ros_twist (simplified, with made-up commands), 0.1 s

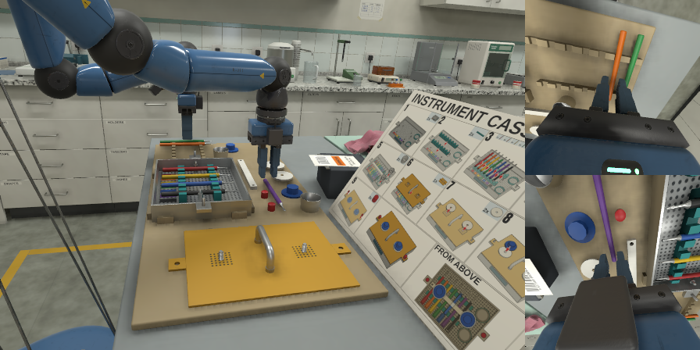R 602 20 48, 0 0 -100, -100 -2 0, 18. L 425 313 58, 0 0 -100, 0 100 0, 17. Base. Camera 395 -731 355, 23 90 -38, 97 -23 6

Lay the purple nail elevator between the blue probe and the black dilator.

right_twist: {linear: {x: -0.008, y: 0.001, z: -0.054}, angular: {x: 0.00, y: 0.00, z: 0.00}}
right_gripper: {position: 0.018}
left_twist: {linear: {x: 0.000, y: 0.000, z: 0.000}, angular: {x: 0.00, y: 0.00, z: 0.00}}
left_gripper: {position: 0.017}
cmd_vel: {linear: {x: 0.000, y: 0.000}, angular: {z: 0.00}}
